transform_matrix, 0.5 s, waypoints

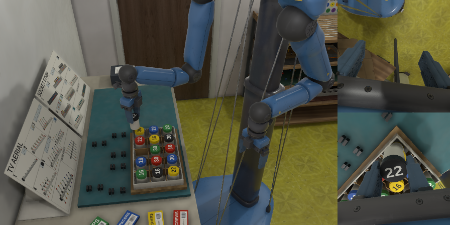R 431 -248 157, -1 -1 -100, -91 -42 1, 43. L 169 211 117, 0 0 -100, 5 100 0, 94. Base. Camera 925 743 1042, -45 -65 -62, -81 59 -3
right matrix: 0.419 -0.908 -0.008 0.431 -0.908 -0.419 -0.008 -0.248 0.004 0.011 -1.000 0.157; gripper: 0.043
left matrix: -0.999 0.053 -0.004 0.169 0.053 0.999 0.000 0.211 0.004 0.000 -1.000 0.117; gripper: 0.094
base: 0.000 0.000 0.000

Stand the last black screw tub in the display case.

right matrix: 0.849 -0.529 0.000 0.480 -0.529 -0.849 0.001 -0.127 0.000 -0.001 -1.000 0.150; gripper: 0.032
left matrix: -0.999 0.053 -0.004 0.169 0.053 0.999 -0.001 0.211 0.004 -0.001 -1.000 0.117
